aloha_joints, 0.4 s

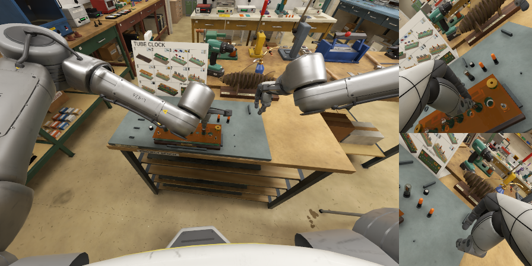R joints 111 83 -126 137 45 -50 95, 567 -282 167, 0 0 -100, 100 -1 0, 10, tips 15 32 134, 17 70 135, 7 47 80, -11 43 71. L joints 95 35 -96 128 48 -80 113, 535 -54 122, 0 0 -100, -99 15 0, 0, tips 18 -44 134, 18 -57 135, 7 -48 69, -11 -46 61. Torso joints 715. Base. Head -4 50. Camera 133 -7 549, 64 -4 -77, -7 -100 0
[1.658, 0.612, -1.672, 2.235, 0.840, -1.388, 1.978, 0.00, 0.018, -0.044, 0.134, 0.018, -0.057, 0.135, 0.007, -0.048, 0.069, -0.011, -0.046, 0.061, 1.935, 1.456, -2.196, 2.396, 0.778, -0.880, 1.662, 0.10, 0.015, 0.032, 0.134, 0.017, 0.070, 0.135, 0.007, 0.047, 0.080, -0.011, 0.043, 0.071, 0.715, 0.000, 0.000, 0.000, -0.071, 0.868]

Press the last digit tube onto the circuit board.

[1.677, 0.605, -1.665, 2.107, 0.882, -1.297, 1.865, 0.16, 0.015, -0.027, 0.134, 0.016, -0.075, 0.136, 0.007, -0.047, 0.080, -0.011, -0.044, 0.070, 1.933, 1.455, -2.197, 2.395, 0.775, -0.879, 1.663, 0.10, 0.015, 0.031, 0.134, 0.016, 0.070, 0.135, 0.006, 0.047, 0.080, -0.011, 0.043, 0.071, 0.715, 0.000, 0.000, 0.000, -0.070, 0.868]
